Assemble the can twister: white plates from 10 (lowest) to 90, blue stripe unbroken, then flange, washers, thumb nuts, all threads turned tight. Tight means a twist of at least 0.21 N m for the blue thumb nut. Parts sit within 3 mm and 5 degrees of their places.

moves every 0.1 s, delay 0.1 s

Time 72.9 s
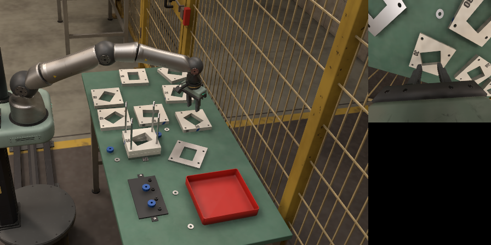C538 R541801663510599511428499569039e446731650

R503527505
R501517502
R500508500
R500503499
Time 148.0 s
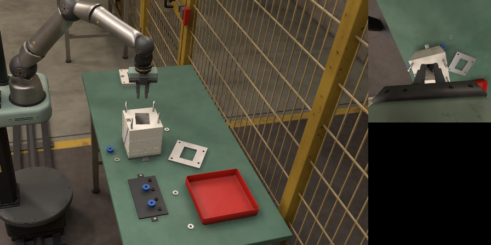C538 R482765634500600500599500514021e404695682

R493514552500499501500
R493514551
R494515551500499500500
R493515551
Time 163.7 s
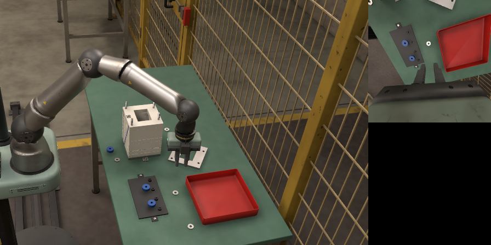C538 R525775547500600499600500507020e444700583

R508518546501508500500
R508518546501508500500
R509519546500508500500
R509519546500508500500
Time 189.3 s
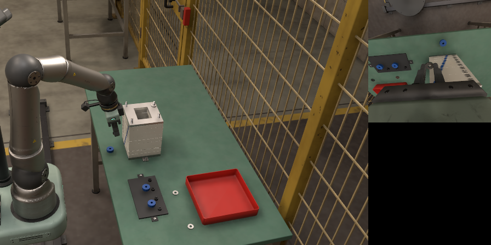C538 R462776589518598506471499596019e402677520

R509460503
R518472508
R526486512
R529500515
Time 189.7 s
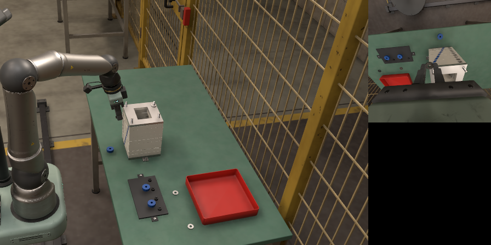C538 R467761591518598506471500596019e403677522

R527508513
R517511508
R507510503
R501506501
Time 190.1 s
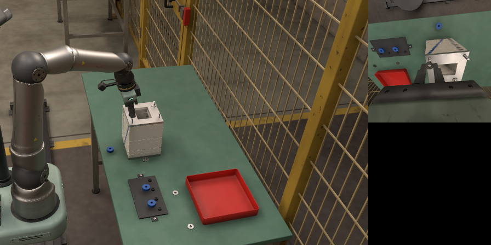C538 R477764596518598506471500596019e407678531

hold
R500500500
hold
hold
hold
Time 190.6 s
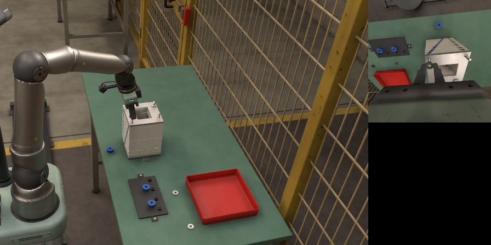C538 R477765596518598506471500596019e407678531

R500502500
R499505500
R499507500
R500509500
R500510500
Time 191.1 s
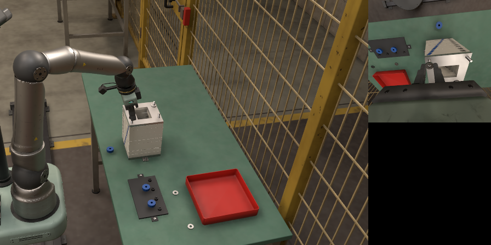C538 R477767596518598506471500596019e407678532

R500510500
R500510500
R500509500
hold
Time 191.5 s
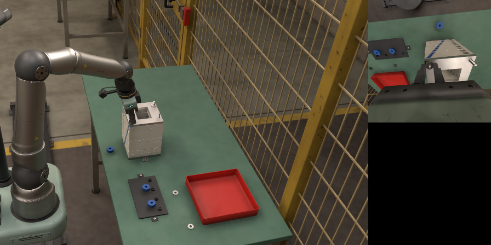C538 R477772596518598506471500596019e408678534

R500501500
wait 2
R500501500500500500515
hold
R500500500
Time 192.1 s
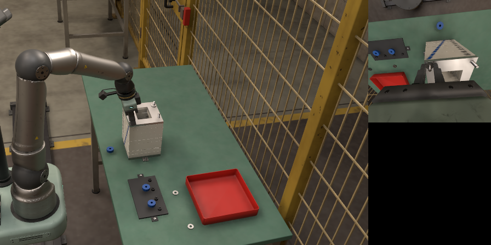C538 R477772596518598506471500596034e408678534

hold
hold
hold
R500495500
R500488500
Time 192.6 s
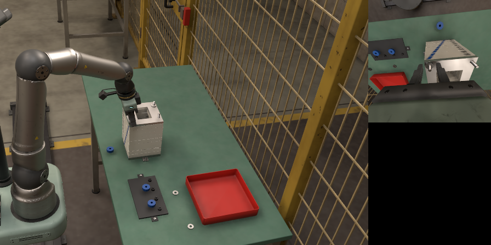C538 R477771596518598506471500596034e408678534

R501480499
R503474497500500501500
R507480492499500502500
R514493486499500502500
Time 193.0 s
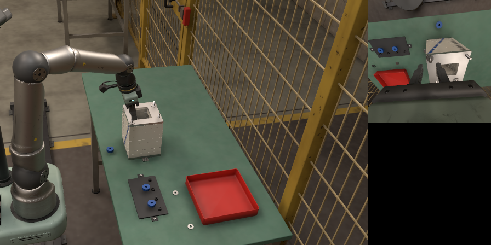C538 R478762594517598505471500596034e407678531

R520507481499500502500
R525518475499500503500
R529525472499500503500
R530527470499500503500e515505519
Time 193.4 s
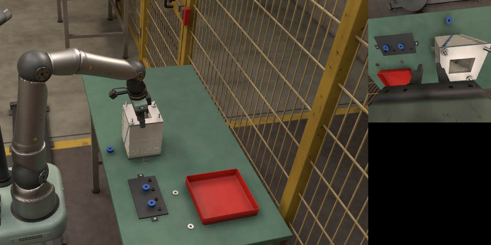C538 R489769584512599504471500596034e411679535

R530528470499500503500
R530529470499500503500
R530529470499500503500
R529528470499500503500
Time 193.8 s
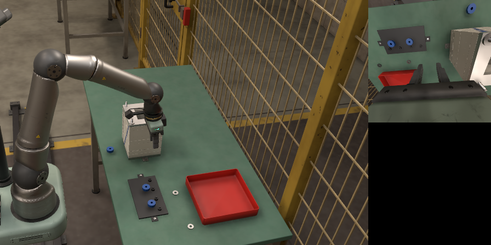C538 R503782571507600503470500596034e421683544

R529528470499500503500
R530529470499500503500
R529530471499500503500
R527532473499500502500
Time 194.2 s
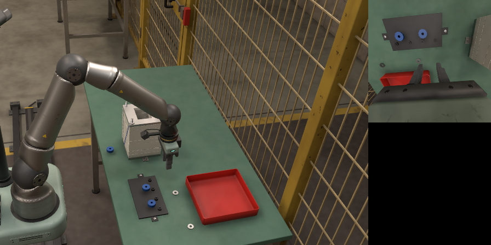C538 R516795558502600501470499596034e437690550

R522533478499500502500
R513534487
R506529494
R501520498
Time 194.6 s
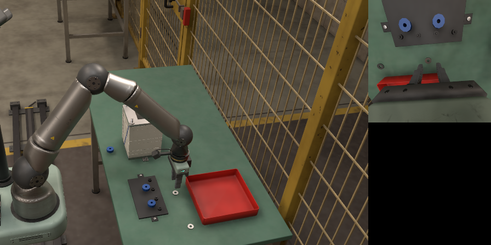C538 R522809551499600500470500596034e449698552

R500511500e504505506
R500504500e501503505
Re500501501
hold
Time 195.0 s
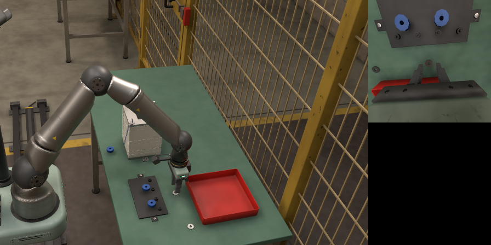C538 R522812551500600500470500596034e450699553

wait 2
R501506500
R502513499
R501515499
R500512499
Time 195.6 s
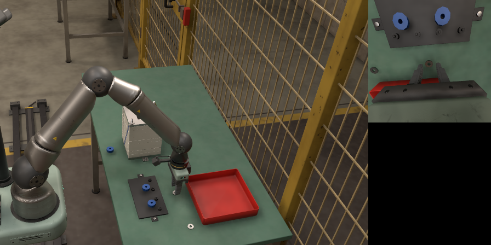C538 R523816551500600500470500596034e453701554

R500507499
R500504500
hold
R500501500
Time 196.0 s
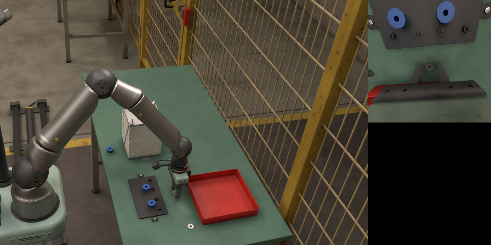C538 R523819551500600500470500596034e454702554

R500500500500500500466
R500500500
hold
hold
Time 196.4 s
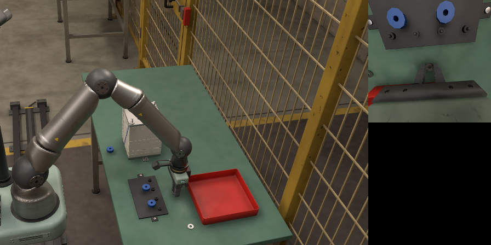C538 R523819551500600500470500596020e454702554

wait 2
R500491500
R499480501
R497468507
R495461516
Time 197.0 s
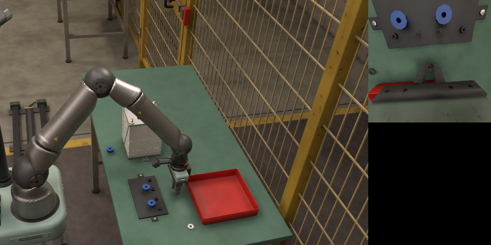C538 R523813551500600500470500596020e449698553

R491461526
R488463534
R486465537
R486466538
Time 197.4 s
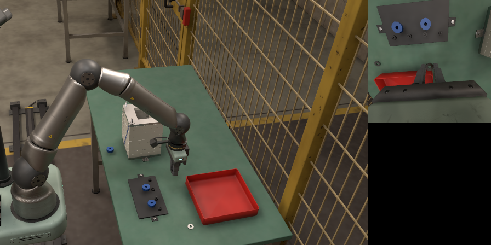C538 R518795564500600500470500596020e438692553

R486466538
R486466538
R486466538e484496507
R487466538
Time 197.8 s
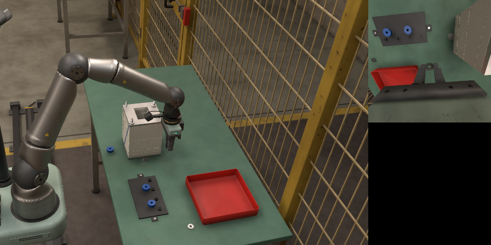C538 R512780580500600500470500596020e430689555

R486467538
R487468537
R488472536
R489478532
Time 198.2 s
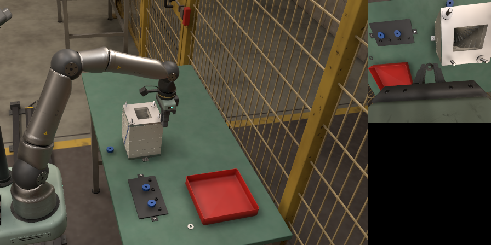C538 R506765597500600500470500596020e426689558

R491491525
R493503519
R496510511
R498511504
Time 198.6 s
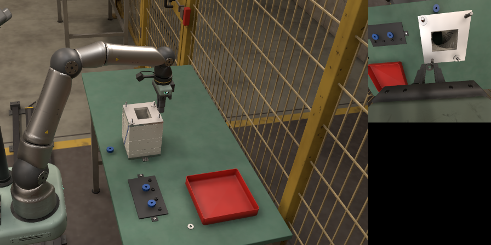C538 R502763607500600500470500596020e426690561

R499508501
hold
hold
hold
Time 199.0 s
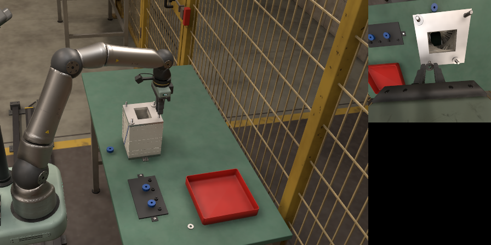C538 R502765608500600500470500596020e426690561

hold
R501502500
R501504500
R500507500
R500509500
R500510500
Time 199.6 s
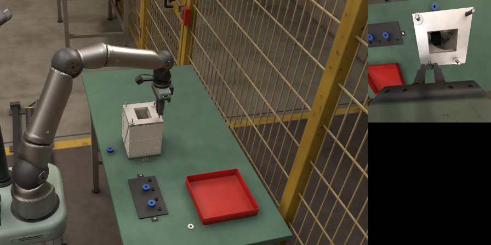C538 R502768608500600500470500596020e426691562

R500511500
R500510500
R500508500
R500505500
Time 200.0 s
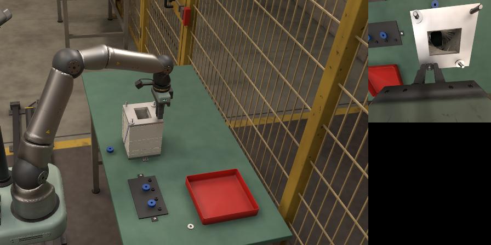C538 R502772608500600500470500596020e427691563

hold
hold
R500501500500500500514
hold
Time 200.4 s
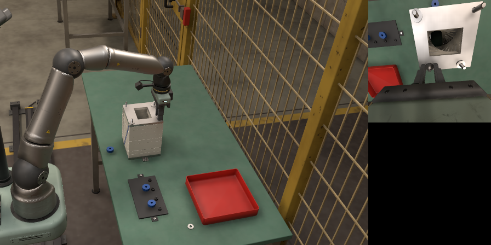C538 R502773608500600500470500596025e427691563

R500500500
hold
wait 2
R500495500
R500486500
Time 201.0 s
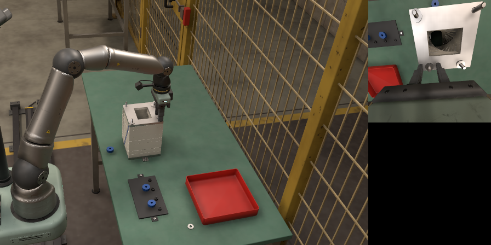C538 R502772608500600500470500596034e427691563

R501479498
R502475494
R506480484
R511492470
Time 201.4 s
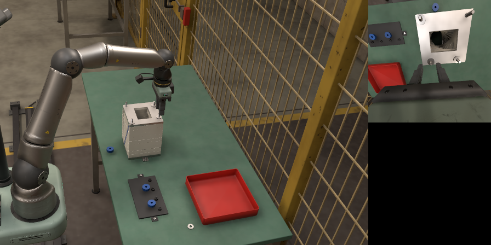C538 R503762605500600500470500595034e426689559

R515505459e502496488
R516514454e503497489
R516518453
R517520453
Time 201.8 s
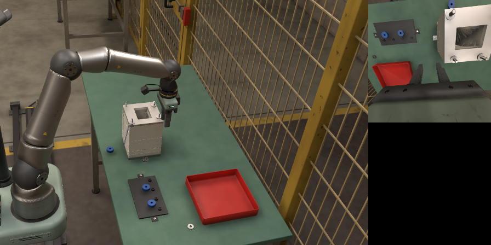C538 R510767585500600501470499596034e428688554

R516521454
R516521453
R516521453
R516521454
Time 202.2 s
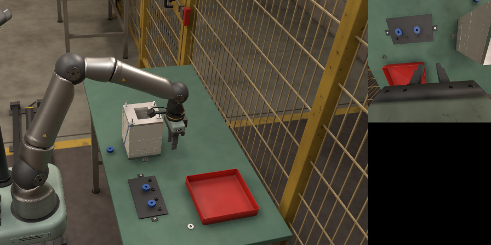C538 R517777564500600500470499596034e433688549

R516521454
R517520453
R517521453e521509495
R516521454
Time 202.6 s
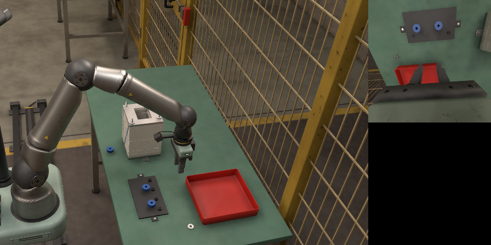C538 R525786543500600501470499596034e442691546

R516521454
R516521453
R516522454
R516523456
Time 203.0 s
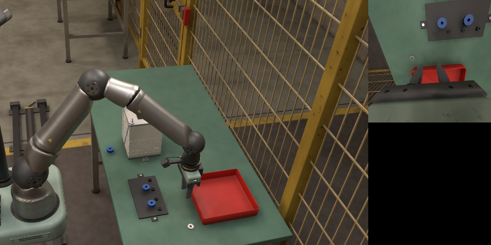C538 R532796523500600500470499596034e453697541

R513528464
R508533477
R504530488
R501521496
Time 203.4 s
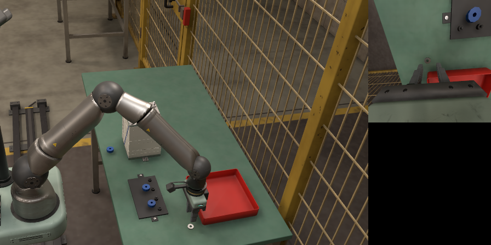C538 R536809511500600500470499596034e463704536

R500512500e505505504
R500504500
hold
hold
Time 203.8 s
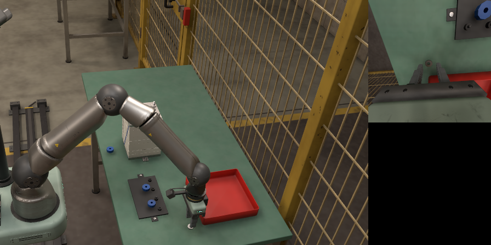C538 R536812511500600500470500596034e464705537

hold
hold
R501506499
R502513499
R502514499
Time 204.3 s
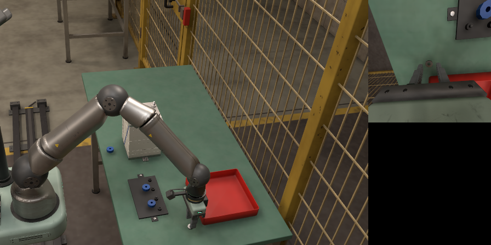C538 R537815511500600500470500596034e466707537

R501511499
R500508499
R500505500
hold
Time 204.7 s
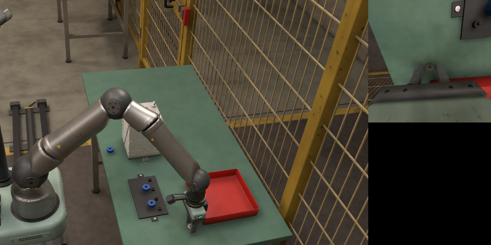C538 R537819511500600500470500596034e468708537

hold
R500500500500500500466
hold
hold
hold
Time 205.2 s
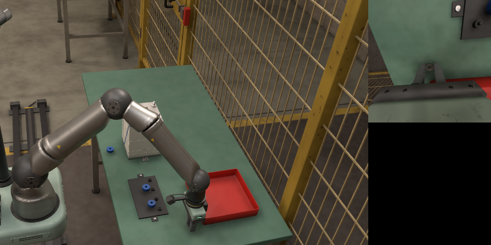C538 R537819511500600500470500596020e468708537

hold
hold
R500491501
R499481502
R495472508
